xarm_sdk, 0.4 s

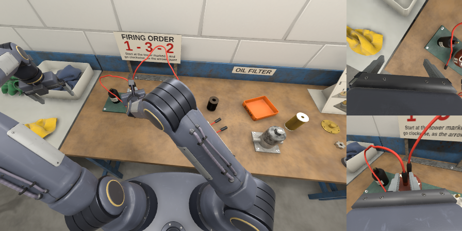R 583 219 130, 86 31 -40, 33 -94 -1, 26. L 468 518 209, 14 6 -99, 40 -92 0, 110. Base. Head 0 56. Camera 43 3 700, 55 0 -83, 0 -100 0
right.set_servo_cartesian([582.6, 219.0, 130.2, -179.0, -66.2, 18.6])
right.set_gripper_position(197)
left.set_servo_cartesian([467.7, 518.1, 208.6, 180.0, -8.6, 23.5])
left.set_gripper_position(850)
base.move(0.0, 0.0, 0.0)
head.move(0.0, 56.4)

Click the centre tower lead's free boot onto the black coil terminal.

right.set_servo_cartesian([567.2, 212.3, 136.5, -179.3, -66.1, 19.3])
left.set_servo_cartesian([468.2, 512.3, 207.0, 180.0, -8.5, 24.0])
base.move(0.1, 0.1, 0.0)
